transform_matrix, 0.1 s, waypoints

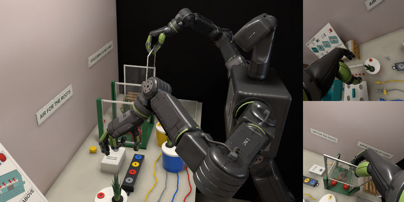R 452 -263 471, 20 32 -93, 98 -7 19, 0, tips 15 42 124, 24 53 126, 7 54 125, -10 43 56, -22 42 51. L 436 305 328, -1 0 -100, -94 -34 1, 73, tips 15 -3 124, 24 -91 125, 6 -91 125, -10 -40 66, -22 -40 59. Base. Camera 222 964 835, 16 -88 -44, -98 -19 2
right matrix: 0.004 0.980 0.198 0.452 0.946 -0.068 0.317 -0.263 0.324 0.186 -0.928 0.471; gripper: 0.000; thumb: 0.015 0.042 0.124; index: 0.024 0.053 0.126; middle: 0.007 0.054 0.125; ring: -0.010 0.043 0.056; little: -0.022 0.042 0.051
left matrix: 0.339 -0.941 -0.015 0.436 -0.941 -0.339 0.005 0.305 -0.010 0.012 -1.000 0.328; gripper: 0.073; thumb: 0.015 -0.003 0.124; index: 0.024 -0.091 0.125; middle: 0.006 -0.091 0.125; ring: -0.010 -0.040 0.066; little: -0.022 -0.040 0.059
base: 0.000 0.000 0.000

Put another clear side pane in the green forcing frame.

right matrix: 0.002 0.980 0.198 0.452 0.945 -0.067 0.321 -0.263 0.328 0.187 -0.926 0.431; thumb: 0.024 0.087 0.094; index: 0.018 0.030 0.112; middle: 0.004 0.031 0.110
left matrix: 0.346 -0.938 -0.016 0.436 -0.938 -0.346 -0.002 0.306 -0.004 0.015 -1.000 0.328; index: 0.024 -0.090 0.125; middle: 0.006 -0.090 0.125
